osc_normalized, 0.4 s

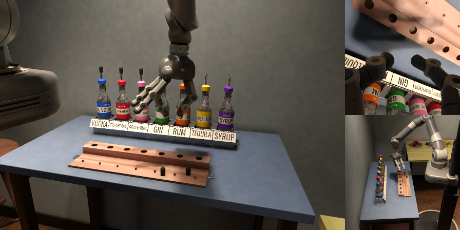R 502 -143 177, -5 6 -100, -69 72 8, 26, tips 0 -25 176, 30 118 162, 0 24 178, -30 124 158. Camera -139 -516 406, 82 48 -31, 51 -86 1

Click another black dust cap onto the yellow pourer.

[-0.399, -0.126, -0.416, -0.009, -0.007, 0.271, 0.66, 0.000, 0.000, 0.000, 0.000, -0.006, 0.005, 0.000, 0.000, 0.000, 0.000, 0.000, 0.000]
